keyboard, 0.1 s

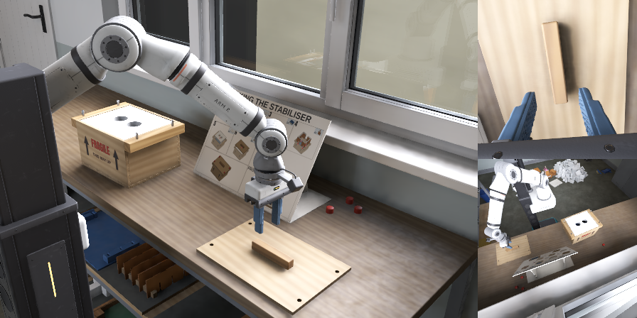R 72 658 1007, 0 100 0, -74 0 -67, 46. Base. Camera 758, 0 44 90, 100 -1 0

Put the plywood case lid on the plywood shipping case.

> d4 f1 s4 q1
